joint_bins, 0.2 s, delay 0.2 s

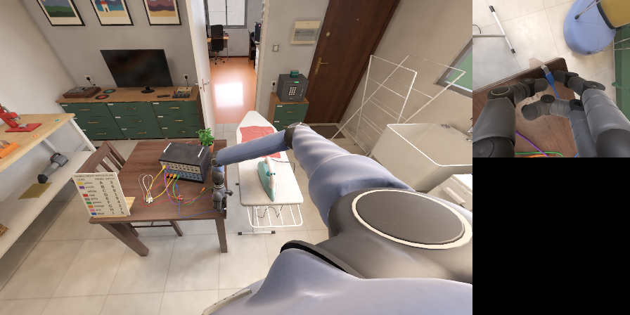R joints 63 42 -99 87 -67 -3 6, 636 -259 768, -24 14 -96, -57 78 26, 0, tips 0 -17 168, 15 12 178, -15 -25 119. Torso joints 916. Base. Camera 124 -51 1737, 61 -39 -69, -54 -84 0

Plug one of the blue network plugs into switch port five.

128 128 128 129 128 128 128 0 128 129 127 128 129 128 128 128 128 128 128 128 128
